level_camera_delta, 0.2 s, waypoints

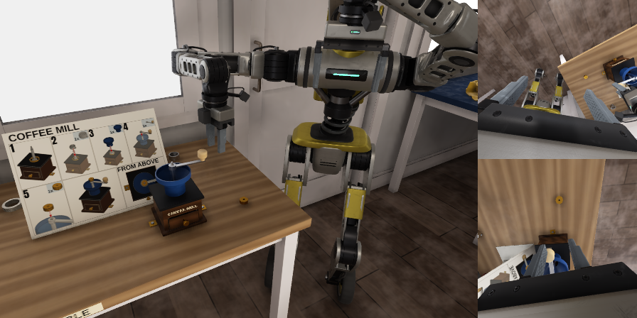R -63 409 780, -1 100 -2, 60 -1 -80, 42. L 227 196 656, 0 100 0, -97 0 24, 110. Base. Camera 637, 0 50 86, 100 0 0

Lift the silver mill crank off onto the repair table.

R449492484500507502500 L500500500 B500500500
